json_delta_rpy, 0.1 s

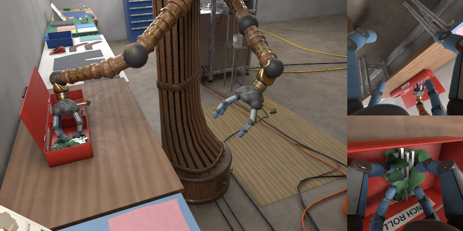R -296 -832 893, 37 -34 -87, -2 -94 35, 68, tips 0 -44 179, 44 0 179, 0 44 179, -44 -1 179. L 406 -547 991, -44 -40 -81, 69 -72 -2, 160, tips 0 89 179, 90 0 179, 0 -90 179, -90 0 179. Base. Camera 643 -1505 1599, -41 76 -51, 89 46 -3

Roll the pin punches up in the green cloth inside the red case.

{"right": {"position": {"x": 0.5, "y": -0.5, "z": 1.1}, "grip": 0.34}}
